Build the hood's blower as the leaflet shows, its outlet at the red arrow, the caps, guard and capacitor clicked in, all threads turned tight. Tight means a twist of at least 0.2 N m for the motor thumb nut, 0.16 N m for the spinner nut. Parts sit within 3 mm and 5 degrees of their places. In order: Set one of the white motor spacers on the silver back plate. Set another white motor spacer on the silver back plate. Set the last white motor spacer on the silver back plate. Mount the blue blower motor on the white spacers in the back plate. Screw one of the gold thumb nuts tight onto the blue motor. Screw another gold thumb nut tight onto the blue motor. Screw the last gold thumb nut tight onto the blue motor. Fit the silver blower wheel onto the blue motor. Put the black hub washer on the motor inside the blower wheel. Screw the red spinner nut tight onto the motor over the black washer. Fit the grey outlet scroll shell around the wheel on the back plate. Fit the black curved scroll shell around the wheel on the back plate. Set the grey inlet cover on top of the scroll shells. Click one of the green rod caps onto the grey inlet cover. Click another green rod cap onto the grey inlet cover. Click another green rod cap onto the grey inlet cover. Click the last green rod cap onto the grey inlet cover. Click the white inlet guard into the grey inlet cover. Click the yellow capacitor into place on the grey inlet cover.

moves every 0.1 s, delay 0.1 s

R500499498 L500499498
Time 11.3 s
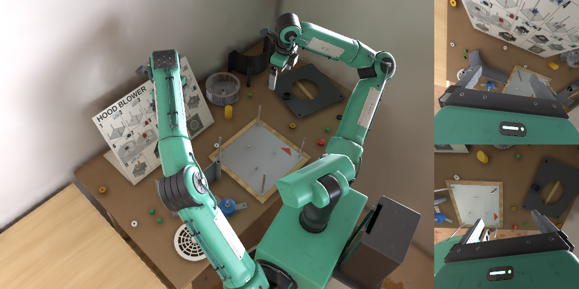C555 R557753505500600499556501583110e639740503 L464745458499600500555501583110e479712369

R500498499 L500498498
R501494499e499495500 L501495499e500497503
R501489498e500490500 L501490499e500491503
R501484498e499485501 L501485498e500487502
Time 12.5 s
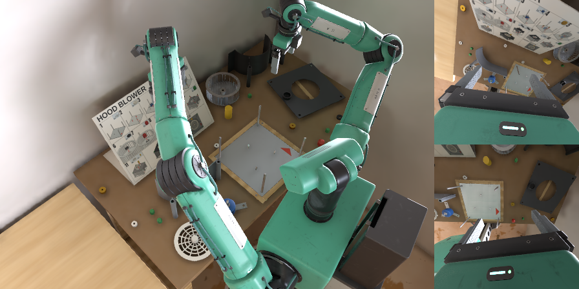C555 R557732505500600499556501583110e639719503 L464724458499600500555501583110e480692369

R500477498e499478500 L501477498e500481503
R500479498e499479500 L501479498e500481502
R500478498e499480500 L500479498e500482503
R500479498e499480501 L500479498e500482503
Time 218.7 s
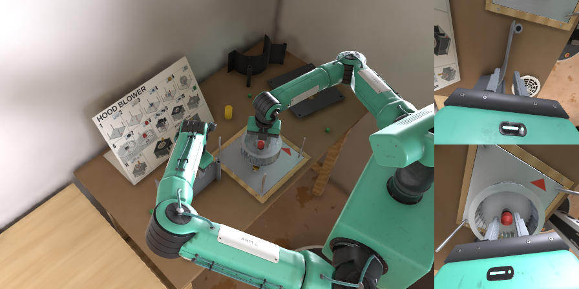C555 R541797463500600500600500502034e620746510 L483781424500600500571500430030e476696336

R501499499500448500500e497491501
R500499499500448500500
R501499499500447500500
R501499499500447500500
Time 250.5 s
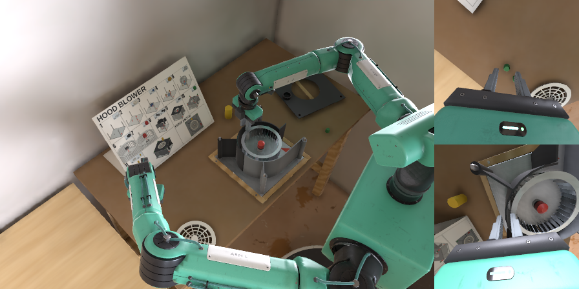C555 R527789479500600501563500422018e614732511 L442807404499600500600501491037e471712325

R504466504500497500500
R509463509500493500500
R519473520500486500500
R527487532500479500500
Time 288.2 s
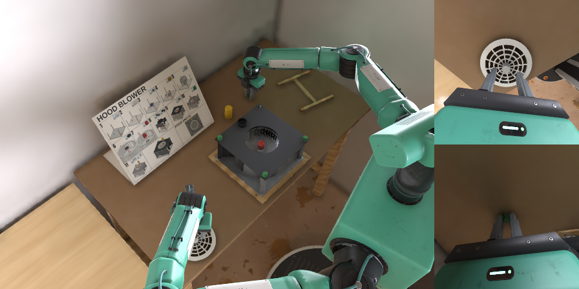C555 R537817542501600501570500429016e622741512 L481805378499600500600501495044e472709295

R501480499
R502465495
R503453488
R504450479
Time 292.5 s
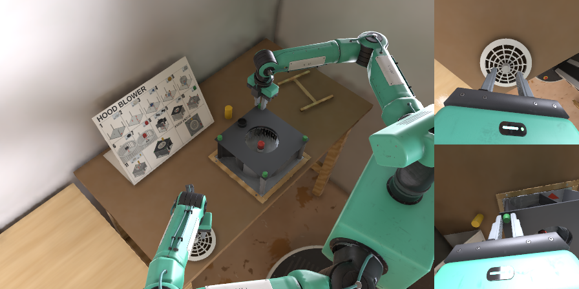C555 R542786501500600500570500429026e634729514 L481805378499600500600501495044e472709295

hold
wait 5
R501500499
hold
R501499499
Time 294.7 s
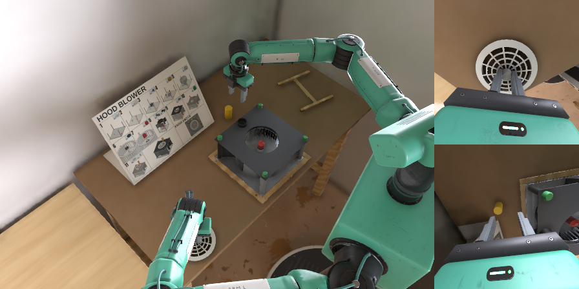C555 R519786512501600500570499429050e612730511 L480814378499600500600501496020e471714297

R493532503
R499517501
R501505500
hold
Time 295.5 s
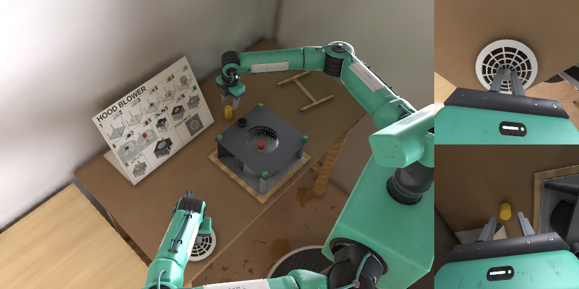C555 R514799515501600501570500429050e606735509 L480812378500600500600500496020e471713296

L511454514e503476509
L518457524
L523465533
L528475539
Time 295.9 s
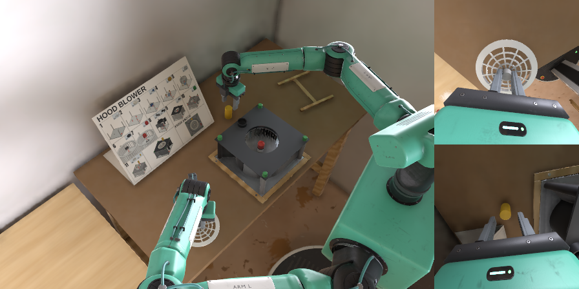C555 R514799515501600501570500429050e606735509 L485793384499600500600501496020e472703299

L530482542e501490548
L531486543e503491550
L531487543e506493550
L532488542e508495548
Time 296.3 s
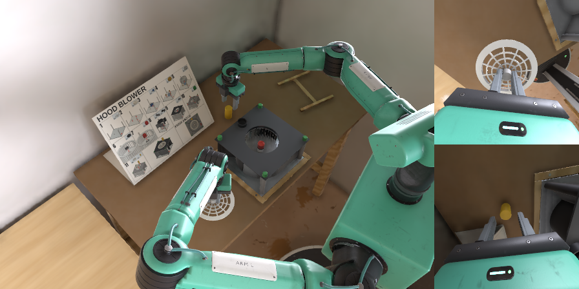C555 R514799515501600501570500429050e606735509 L499784405499600499600501496020e474696325

L531488542e511497549
L531487543e513497548
L531488543e516497547
L531488543
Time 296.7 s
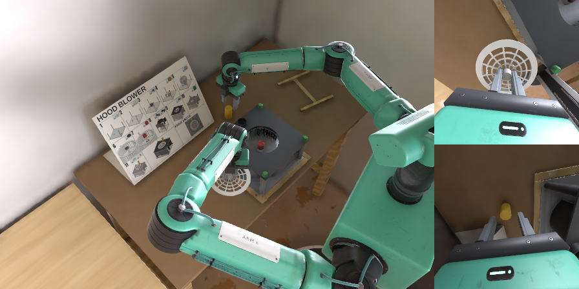C555 R514799515501600501570500429050e606735509 L513779424499600499600501496020e480694346

L531487542
L531487541
L531488541e525501543
L529492541e527501541
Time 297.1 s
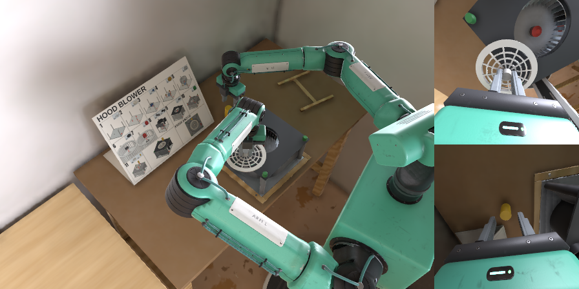C555 R514799515501600501570500429050e606735509 L525774441499600499600501496020e487694360

L528496539
L524505532
L519514525
L511520514
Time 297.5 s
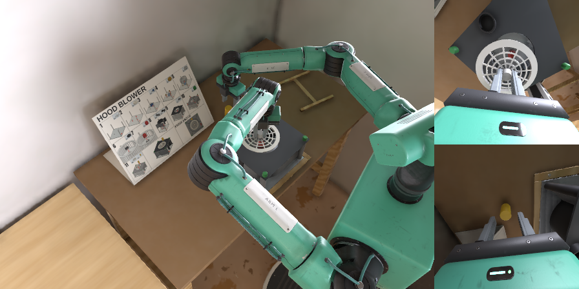C555 R514799515501600501570500429050e606735509 L539774459499600499600501496020e501698379

L504520504e505512509
L501512499
hold
hold
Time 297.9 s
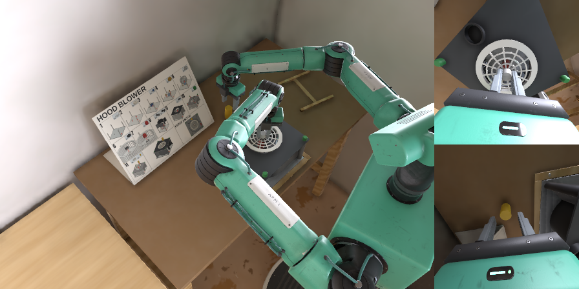C555 R514799515501600501570500429050e606735509 L541781462499600500600501496020e502701381

hold
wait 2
L499498498
hold
L500499498
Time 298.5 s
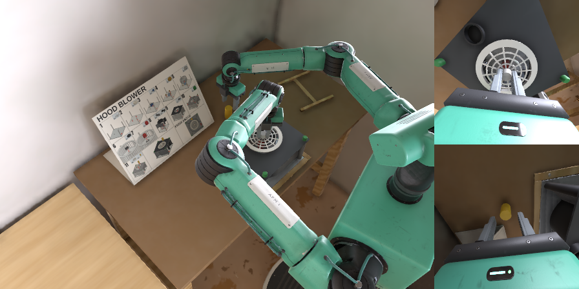C555 R514799515501600501570500429050e606735509 L540781462499600500600501496020e502701381

hold
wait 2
L500502498
L500506498
L500507498
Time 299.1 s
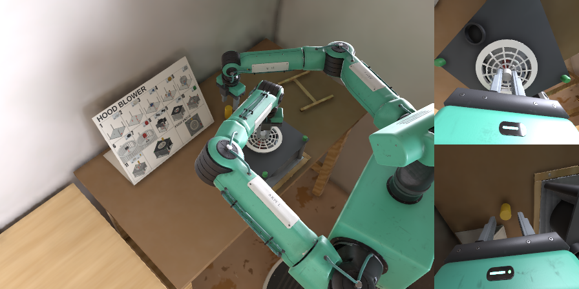C555 R514799515501600501570500429050e606735509 L540782462499600500600501496020e502701381

L501505499
L501502499
hold
hold
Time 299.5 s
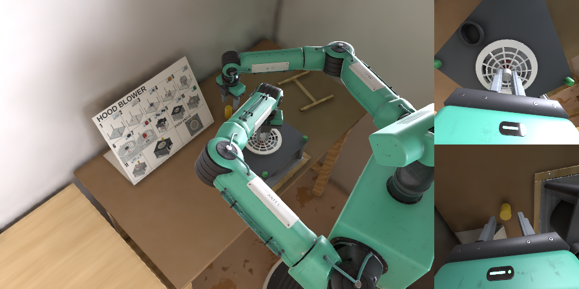C555 R514799515501600501570500429050e606735509 L540784462499600500600501496020e502703381

L500503498
L500506498
L500510498
L500512498500499500500
L500513498
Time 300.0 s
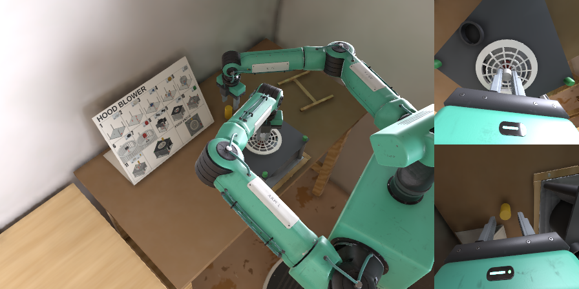C555 R514799515500600501570500429050e606735508 L540785461499600500600501496020e501703381

L501511498
L501508498
L501504498
L501499498
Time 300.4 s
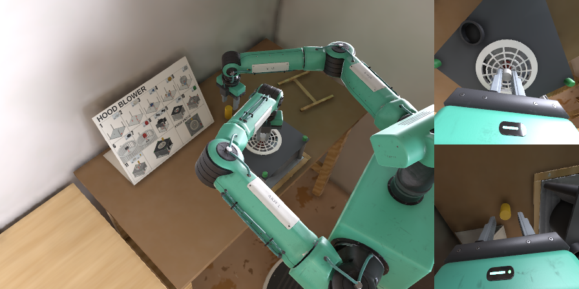C555 R514799515501600501570500429050e606735508 L540785462499600501600501497020e501703381

L501496498
L501495498
hold
hold
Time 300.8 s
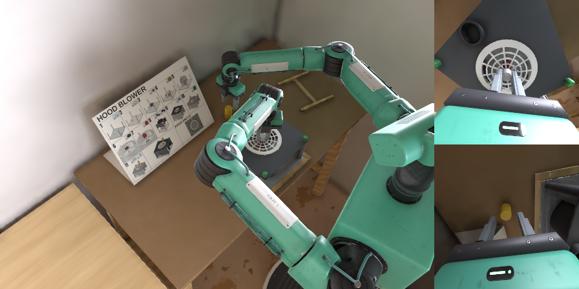C555 R514799515501600500570500429050e606735509 L540785461499600500600501497020e501703381

hold
L501495499500500500511
hold
L500497498
hold
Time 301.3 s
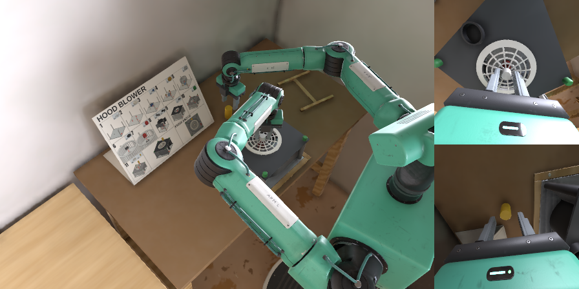C555 R514799515501600501570500429050e606735509 L540783462499600501600501497031e501702381

hold
hold
hold
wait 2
R499507499 L500490498e502493500
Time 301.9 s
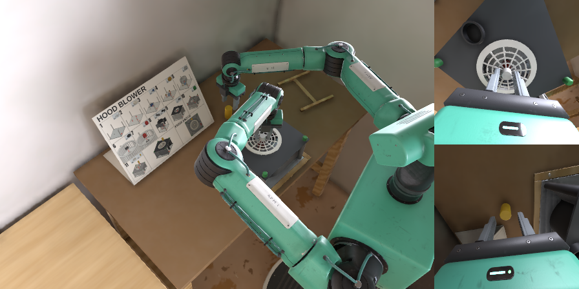C555 R514799515501600501570500429050e606735509 L540784462499600500600501497031e501703381

R497516499 L500480497
R498520498 L500478487
R499519499 L499483474
R499516499 L498489461
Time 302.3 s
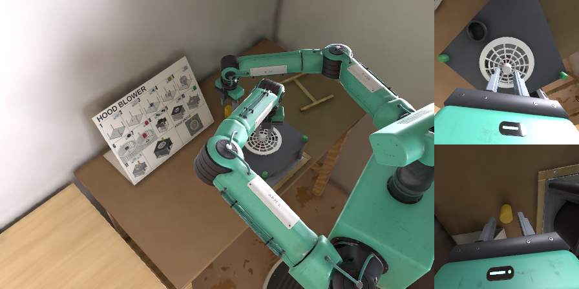C555 R513806515501600500570500429050e604739507 L540777458499600500600501497031e499696376

R500513498500500500460 L498496452e480488470
R501507498500500500460 L497500449e480489468
R501502499500500501460 L498501448500500500513e481492467
R501500499500500501490 L498502448e483493467
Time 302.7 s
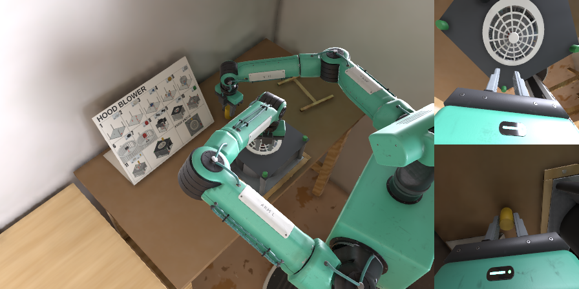C555 R513811515501600500570500429029e604740507 L539775438499600501600501497031e490691362

R501500499500500500490 L498503448499500500518
R501500499500500499490 L497504449
L497504449500500500513
L498506449e487497464
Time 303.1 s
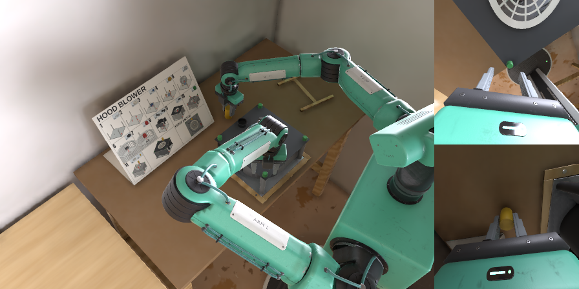C555 R513811515500600500570500429029e604740507 L538777418499600501600501497057e484689350

L499508451e489499467
L499512463e491504476
L499514476e494507487
L500509488
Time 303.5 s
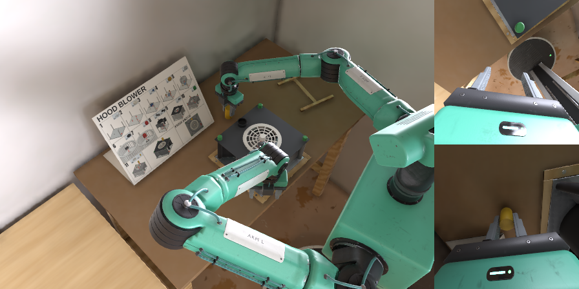C555 R513811515501600500570500429029e604740507 L536781399499600501600501497070e479688337

hold
hold
hold
hold
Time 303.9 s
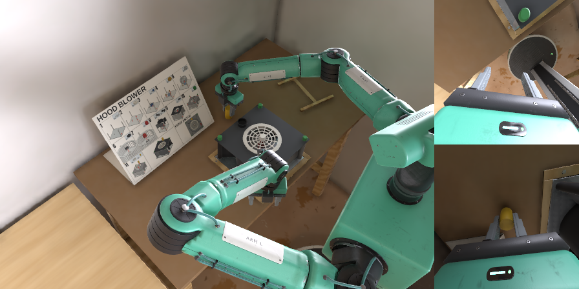C555 R513811515501600500570499429029e604741507 L536783396499600501600501497070e479689335

hold
L501500500
hold
L500500499
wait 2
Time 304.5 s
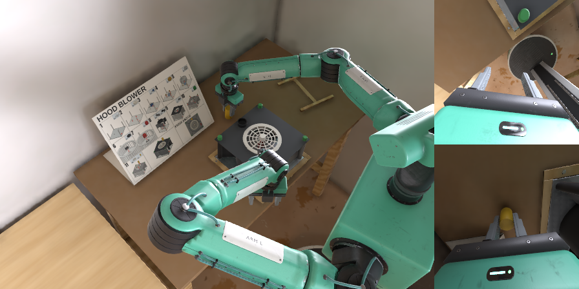C555 R513811515501600500570499429029e604741507 L536783396499600501600501497070e479689335

R500489499
R500476499
R500461499 L501499499
R502452497
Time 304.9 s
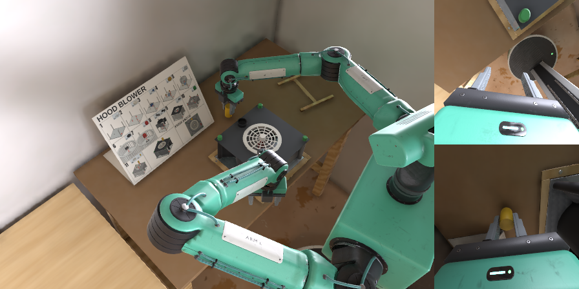C555 R513807515501600500570500429029e604739507 L536783396499600501600501497070e479689335

R503449491
R505452485
R508457477
R511463470500500500500
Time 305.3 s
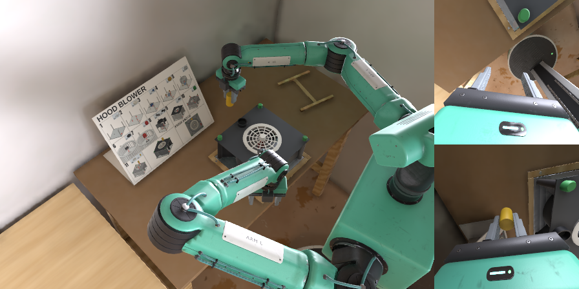C555 R514784510500600500570500429029e608728510 L536783396499600501600501497070e479689335

R512473467
R511482467
R511487467e502492501
R511491466e500494500
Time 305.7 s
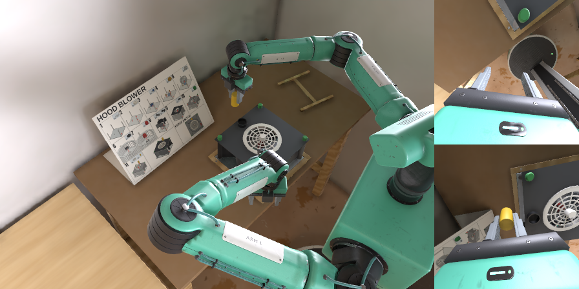C555 R519773496500600501570500429029e610724511 L536783396499600501600501497070e479689335

R512494464
R512498464
R509505475
R505511488
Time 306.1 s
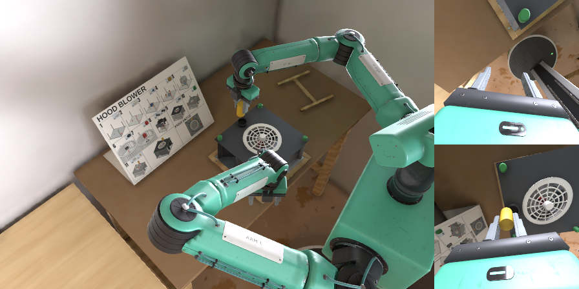C555 R523772483500600501570500429029e611724511 L536783396499600501600501497070e479689335

R502508496
R500502498
hold
hold
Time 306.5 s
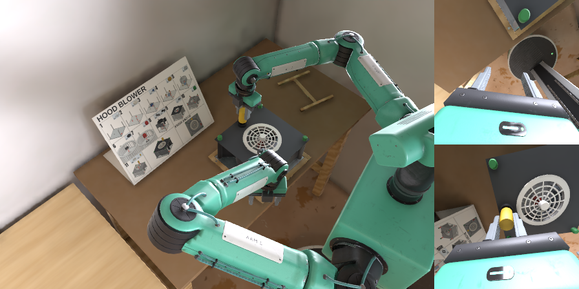C555 R524775480500600500570500429029e611725511 L536783396499600501600501497070e479689336

R501503499
R501506500
R500507500
R500505499
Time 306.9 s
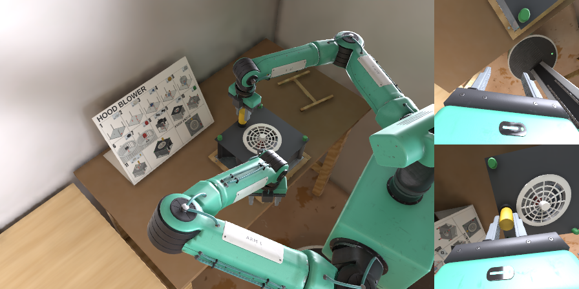C555 R524777480500600500570500429029e611727511 L536783396499600501600501497070e479689335

R500503498
hold
hold
R501498499
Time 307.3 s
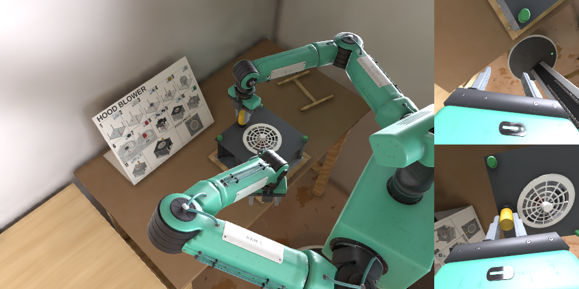C555 R524778480500600500570500429029e611727511 L536783396499600501600501497070e479689335

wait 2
R500503499
R500507499
R501509499
R501508499
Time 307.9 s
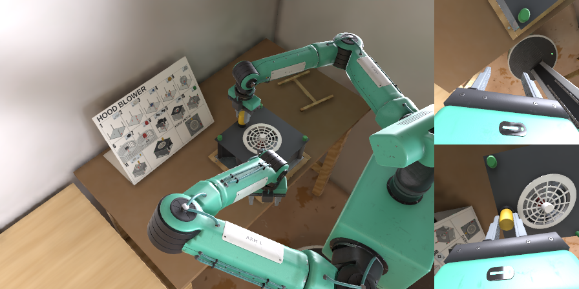C555 R524780480500600500570500429029e611728511 L536783396499600501600501497070e479689335

R501512499
R501516499
R501516499
R501515499
